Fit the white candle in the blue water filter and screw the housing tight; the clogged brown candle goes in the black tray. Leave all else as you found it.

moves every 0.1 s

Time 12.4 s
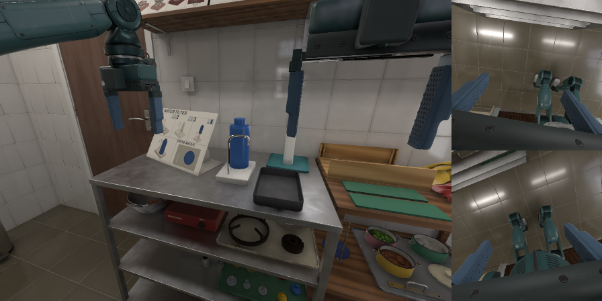C518 R535513300500600499592499461110e575480241 L451521351500600500592500460110e410494294 E523519

hold
R500499500 L500499500
R500495500e500495500 L500495500e500495500
R500489500e500489500 L500489500e500489500
R500484500e500484500 L500485500e500484500
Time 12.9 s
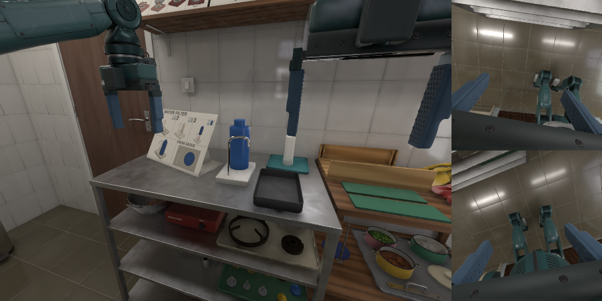C518 R535513300500600499592499461110e575479241 L451521351500600500592500460110e411494294 E523519

R500481500e500481500 L500481500e500481500
R500477500e499479500 L500477500e501478500
R500474500e498479501 L500474500e502478500
R500477500e499480501 L500477500e501479500
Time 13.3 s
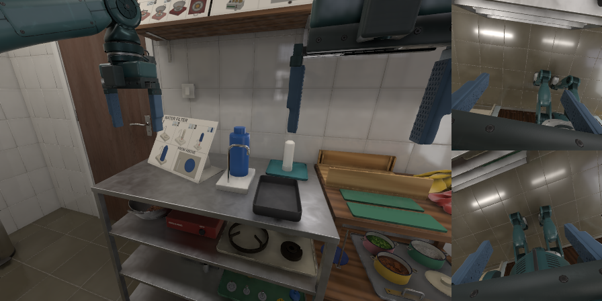C518 R535512300500600499592500461110e574478241 L451520351500600500592500460110e411492294 E523519

R500481500e500480500 L500480500e500480500
R500481500e500480500 L500481500e500480500
R500479500e500480500 L500480500e500480500
R500480500e500480500 L500480500e500480500
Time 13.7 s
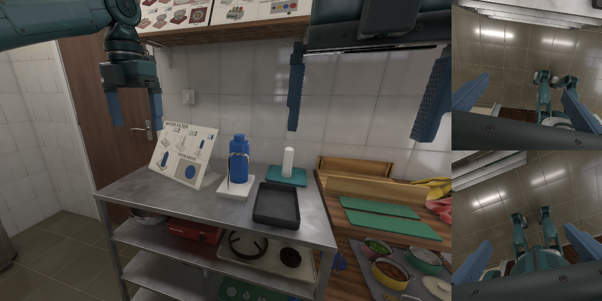C518 R535511300500600499592499461110e574478241 L451519351500600500592500460110e411492294 E523519

R500480500e500480500 L500480500e500480500
R500481500e500480500 L500481500e500480500
R500479500e500480500 L500479500e500480500
R500480500e500480500 L500480500e500480500
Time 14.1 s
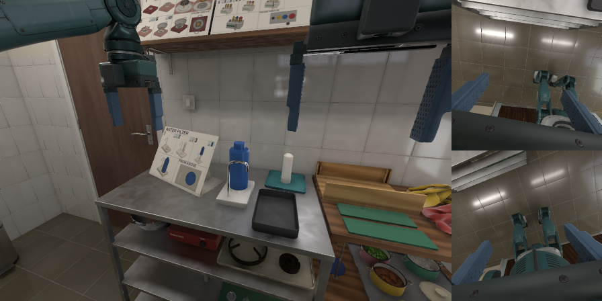C518 R535511300500600499592499461110e574478241 L451519351500600500592500460110e411492294 E523519

R500482500e501480500 L500482500e499481500
R500481500e501480500 L500481500e499480500
R500480500e500479500 L500479500e500479500
R500478500e499479500 L500478500e501479500
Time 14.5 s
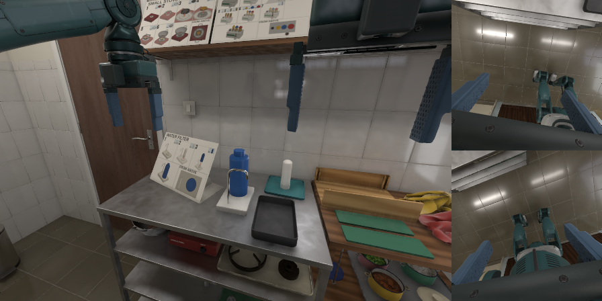C518 R535512300500600499592499461110e574479241 L451519351500600500592500460110e411493294 E523519

R500479500e500480500 L500480500e500480500
R500480500e500480500 L500480500e500480500
R500481500e500480500 L500481500e500480500
R500481500e500480500 L500481500e500480500
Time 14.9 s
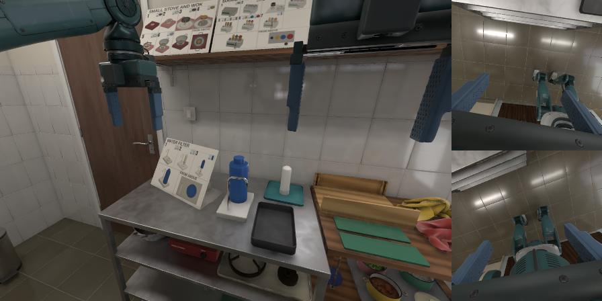C518 R535511300500600499592499461110e574479241 L451519351500600500592500460110e411493294 E523519

R500481500e501480500 L500481500e500480500
R500483500e501480500 L500482500e499481500
R500487500e502480499 L500487500e497483500
R500491500e502487499 L500492500e497489500
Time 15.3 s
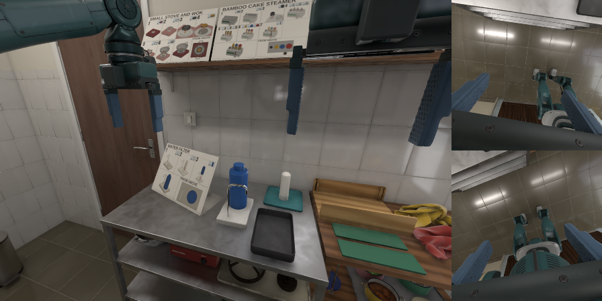C518 R535513300500600499592499461110e575479241 L451521351500600500592500460110e411494294 E523519

hold
hold
L500499501
hold
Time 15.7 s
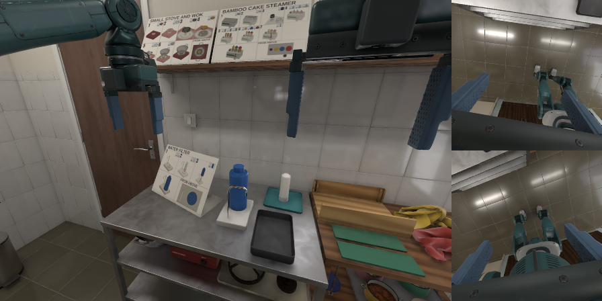C518 R535513300500600499592499461110e575480241 L451521351500600500592500460110e410494294 E523519

hold
hold
B504500505
B510501515
L500500501 B518503527
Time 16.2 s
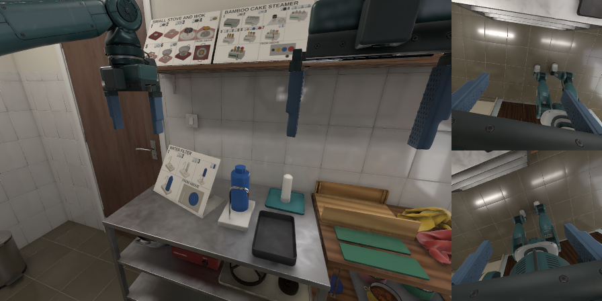C518 R535513300500600500592500461110e575480241 L451521351500600500592500460110e410494294 E523519

B525504537
B532505545
B538506554
B543507562
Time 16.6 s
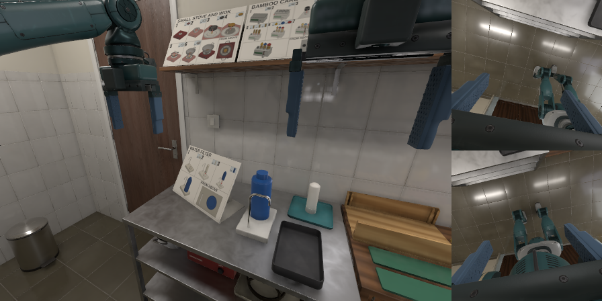C518 R535513300500600500592500461110e575480241 L451521351500600500592500460110e410494294 E523519

B546508568
B549509572
B551509575
B553510579
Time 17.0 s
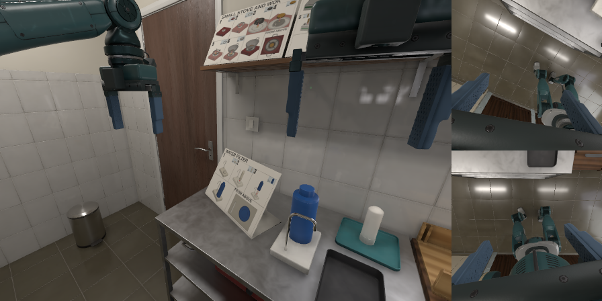C518 R535513300500600499592499461110e575480246 L451521351500600500592500460110e409494294 E523519

B553510578
B553510577
B550509574
B547508570
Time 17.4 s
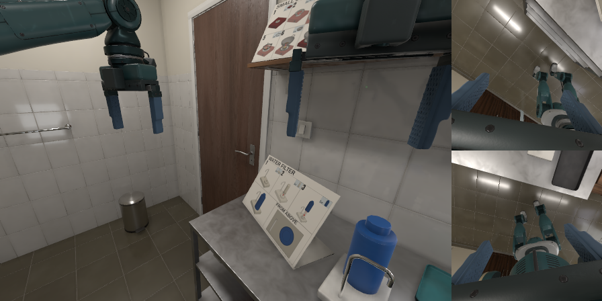C518 R535513300500600499592499461110e575480245 L451521351500600500592500460110e409494294 E523519

B544508565
B539507558
B534505550
B528504540
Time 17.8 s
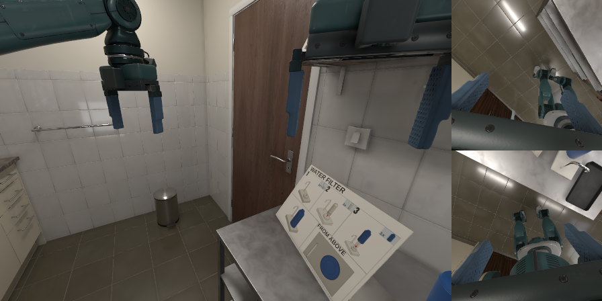C518 R535513300500600499592499461110e575479240 L451521351500600500592500460110e410494293 E523519

B522503531
B514502521
B506501510
hold
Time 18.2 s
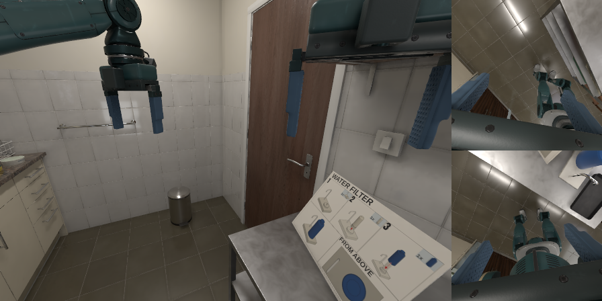C518 R535513300500600499592499461110e575479240 L451521351500600500592500460110e410494293 E523519

hold
hold
hold
hold
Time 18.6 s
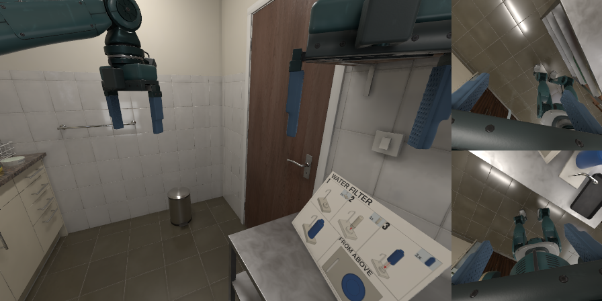C518 R535513300500600499592499461110e575480241 L451521351500600500592500460110e410494294 E523519

hold
hold
hold
hold
E490503
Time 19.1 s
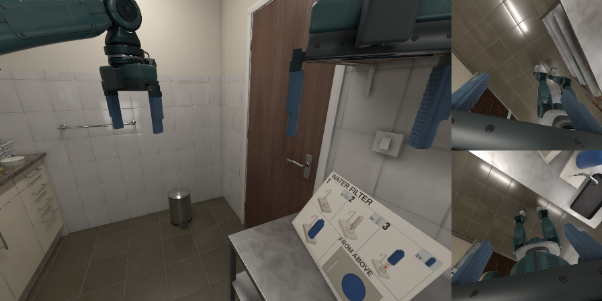C518 R535513300500600499592499461110e575480241 L451521351500600500592500460110e410494294 E523519

E468511
E436522
E404533
E376542
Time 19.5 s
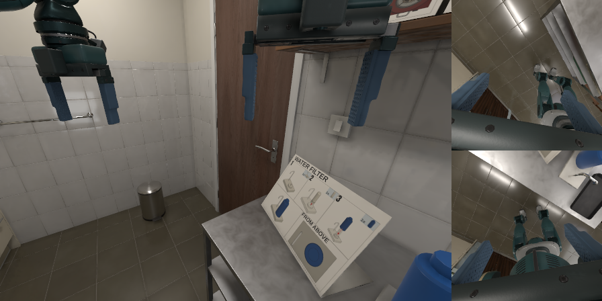C521 R523512305500600499597499476110e572478253 L432520341500600500597500476110e401493278 E514522

E358548
E351550
E355549
E370544
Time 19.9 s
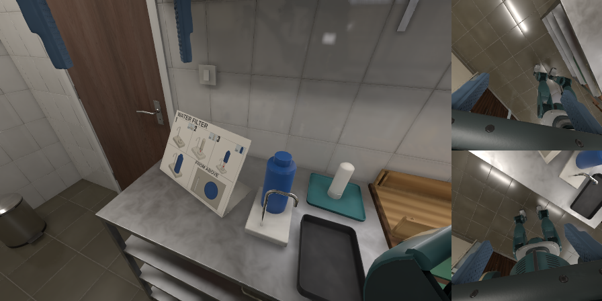C535 R469507303501600500590499543110e540473293 L376515274500600500591500542110e392488205 E475535

E395536
E428525
hold
hold
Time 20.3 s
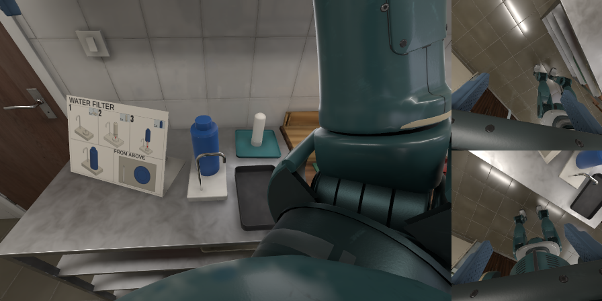C542 R445504287501600500568499573110e514471305 L369512226500600500569500573110e408485168 E453543

hold
hold
hold
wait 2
R502504505500509500500
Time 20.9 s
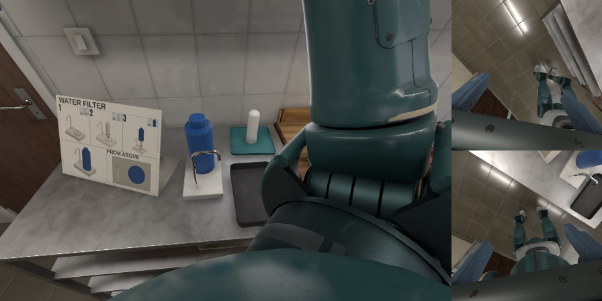C542 R444504286501600500567499574110e513471305 L369512224500600500567500574110e409485167 E452543

R504508511500520500500
R508513518500535500500
R511518525500548500500e516503516
R512521528499554500500e516507523
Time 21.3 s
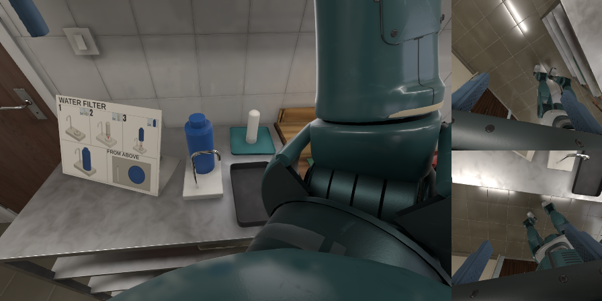C542 R446509292501600500591499543110e518471309 L369512224500600500567500574110e409485167 E452543

R511522529499555500500e515510526
R511522529500556500500e514511525
R512522529500556499500e515511522
R512522528500556500500e514513522
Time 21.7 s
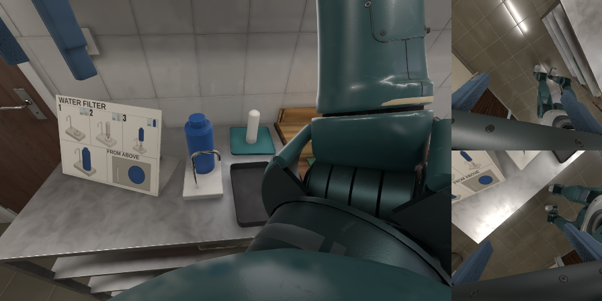C542 R452519306500600499588499452110e525475319 L369512224500600500567500574110e409485167 E452543

R512522529500556500500e515514522
R512521529500555500500e514514520
R512521528500555499500e513514519
R512522528500556499500e513516519
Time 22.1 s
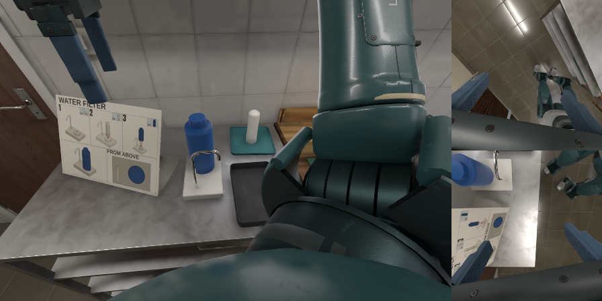C542 R457529319500600500522500402110e531482328 L369512224500600500567500574110e409485167 E452543

R511522529500556500500e513516517
R511521529500555500500e514514514
R512521528500555500500e513515514
R512522528500555500500e512519516
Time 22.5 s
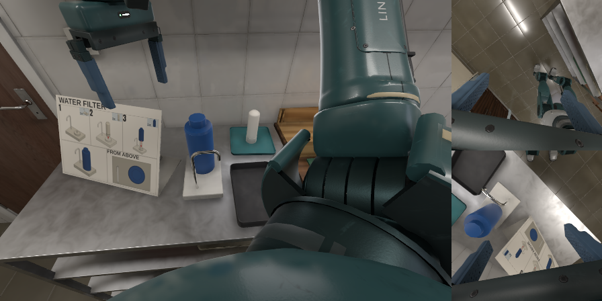C542 R461537330500600500450499413110e537489335 L369512224500600500567500574110e409485167 E452543

R512522528500555499500e511520515
R512521529500556499500e511517512
R512521529500557500500e511518512
R512522528500555500500e511520512
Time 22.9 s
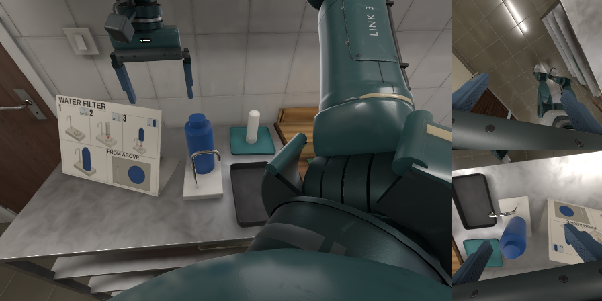C542 R467548345500600500400500491110e542497341 L369512224500600500567500574110e409485167 E452543

R512522528500555499500e509520511
R511522529500556499500e509520510
R511522529501556500500e509520509
R512521528501555500500e508517507
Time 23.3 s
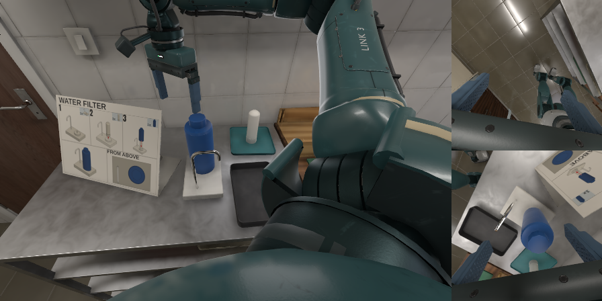C542 R472558357500600500427500568110e546506346 L369512224500600500567500574110e409485167 E452543

R512521528500555499500
R512521528500554499500
R511519526500550500500
R508514518501536500500e502497498
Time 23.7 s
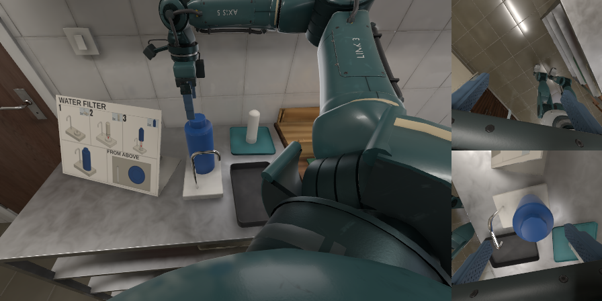C542 R476566368500600500490500600110e549511348 L369512224500600500567500574110e409485167 E452543

R504508510501520500500e494476490
R502503506500512500500e491470487
R502500505500507500500e494482492
R501501503e498494497
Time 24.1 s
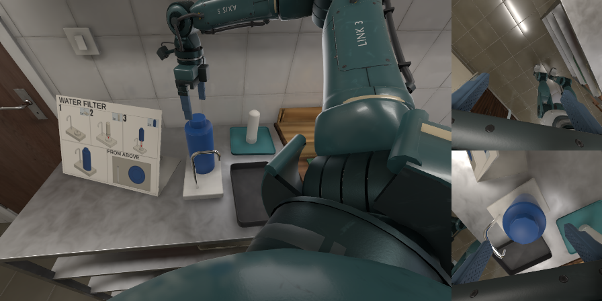C542 R478569373500600500522500598110e546502344 L369512224500600500567500574110e409485167 E452543

hold
hold
hold
hold
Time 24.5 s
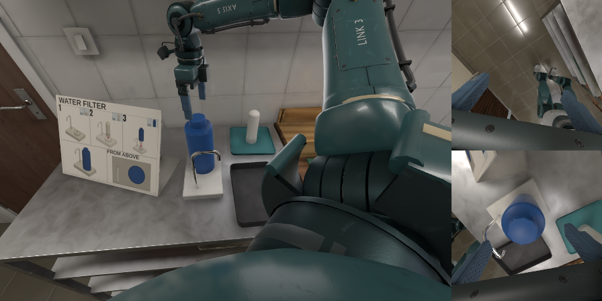C542 R478569373500600500522500598110e546501344 L369512224500600500567500574110e409485167 E452543

R500506498500499500500
R499515496500497500500
R499528495500494500500e502516508
R500538496500492500497e504526512
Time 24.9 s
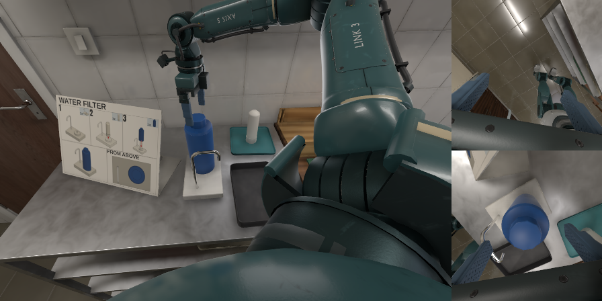C542 R478576372500600500517500598110e546505345 L369512224500600500567500574110e409485167 E452543

R501543497500491500500e504533514
R500541499500491500500e503535513
R500531500500494500500e502528509
R500521500500496501500e502519505
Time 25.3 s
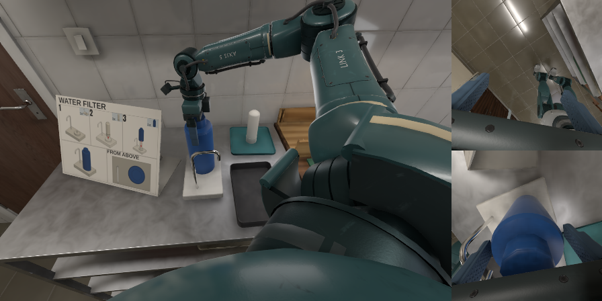C542 R478593371501600500506500600107e547518350 L369512224500600500567500574110e409485167 E452543

R500509499500498501500e502509502
hold
R500500500
R500500500500500500460
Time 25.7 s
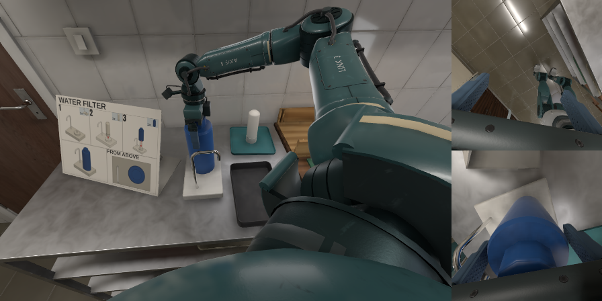C542 R478595371500600500504500600107e548520351 L369512224500600500567500574110e409485167 E452543

R500500500500500500460
R500500500500500500460
R500500500500500500460
R500500499500500500460
